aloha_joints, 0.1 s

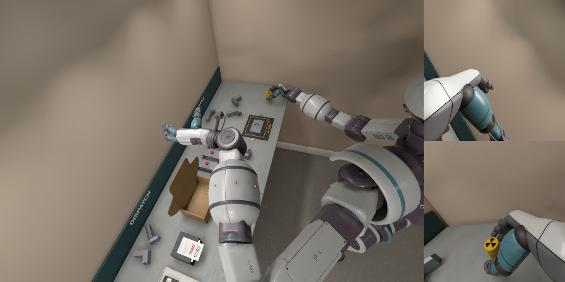R joints 47 8 -24 58 -1 -36 89, 978 -117 47, 55 54 -64, 70 -71 1, 62, tips 22 17 153, 33 99 155, 9 99 155. L joints 77 113 -57 136 -150 62 -11, 497 610 620, 99 -5 -15, -4 -99 10, 119, tips 21 14 152, 30 -130 154, 6 -130 154. Torso joints 566. Base. Camera -138 652 1204, 62 -13 -77, -40 -90 -17
[1.351, 1.979, -0.999, 2.377, -2.626, 1.076, -0.192, 1.00, 0.021, 0.014, 0.152, 0.030, -0.130, 0.154, 0.006, -0.130, 0.154, 0.822, 0.145, -0.415, 1.004, -0.014, -0.629, 1.549, 0.52, 0.022, 0.017, 0.153, 0.033, 0.099, 0.155, 0.009, 0.099, 0.155, 0.566, 0.000, 0.000, 0.000]

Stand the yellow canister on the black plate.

[1.351, 1.980, -0.999, 2.377, -2.626, 1.075, -0.192, 1.00, 0.021, 0.013, 0.152, 0.030, -0.130, 0.154, 0.006, -0.130, 0.154, 0.821, 0.146, -0.414, 1.007, -0.016, -0.631, 1.550, 0.50, 0.022, 0.019, 0.153, 0.033, 0.097, 0.155, 0.009, 0.097, 0.155, 0.566, 0.000, 0.000, 0.000]
